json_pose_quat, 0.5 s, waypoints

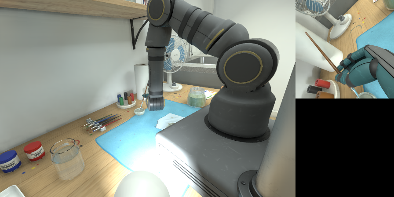R 523 -31 851, 99 10 -9, 6 -92 -40, 3, tips 13 32 104, 20 48 105, 6 47 106. Base. Camera -58 366 1128, 75 -54 -39, -60 -80 -6
{"arm": {"position": [0.523, -0.031, 0.851], "rotation": [0.171, -0.730, 0.114, -0.652], "gripper": 0.003, "thumb": [0.013, 0.032, 0.104], "index": [0.020, 0.048, 0.105], "middle": [0.006, 0.047, 0.106]}, "base": [0.000, 0.000, 0.000]}

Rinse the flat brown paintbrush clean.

{"arm": {"position": [0.522, -0.029, 0.851], "gripper": 0.000, "thumb": [0.013, 0.038, 0.103], "index": [0.020, 0.045, 0.104], "middle": [0.005, 0.045, 0.105]}}
